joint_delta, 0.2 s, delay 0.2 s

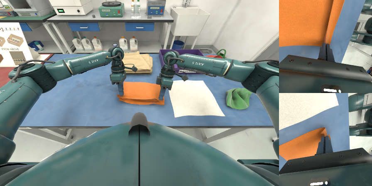R joints 80 34 -91 91 -75 90 -27, 409 -120 46, -40 12 -91, -91 10 41, 3. L joints 77 25 -85 79 -80 100 -41, 438 103 48, -42 -4 -91, -90 11 41, 2. Torso joints 347. Base. Head 0 52. Camera 105 0 468, 62 0 -78, 0 -100 0

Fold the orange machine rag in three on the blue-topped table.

R474456497384536537433503 L485440489363520540435503 E499500
